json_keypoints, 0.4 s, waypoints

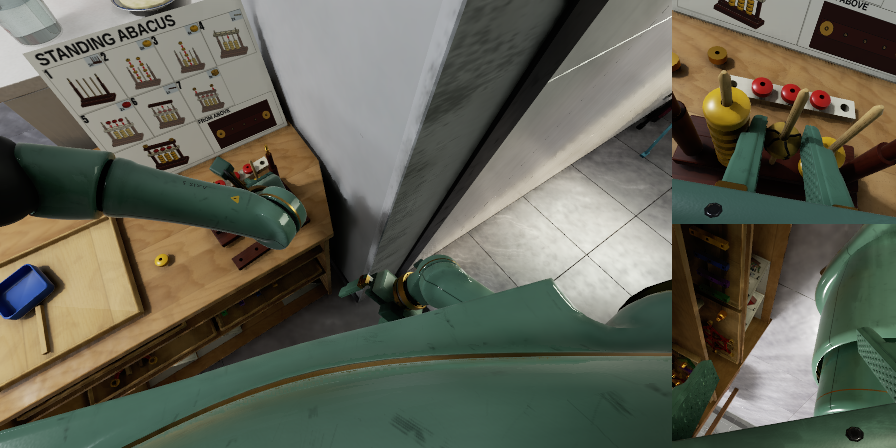R 238 -107 676, 9 56 -82, -63 -61 -48, 110. L 503 90 839, 75 33 -58, 40 -92 0, 28. Camera 139 -16 1323, 44 -11 -89, -25 -97 0
{"right": {"points": [227.5, -174.6, 775.1, 278.8, -67.5, 707.8, 196.9, -146.7, 645.1]}, "left": {"points": [413.5, 51.1, 908.9, 512.7, 68.5, 839.3, 493.5, 112.2, 839.3]}}

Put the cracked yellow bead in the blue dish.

{"left": {"points": [410.8, 49.8, 992.2, 508.8, 71.0, 922.9, 491.6, 109.1, 923.0]}}
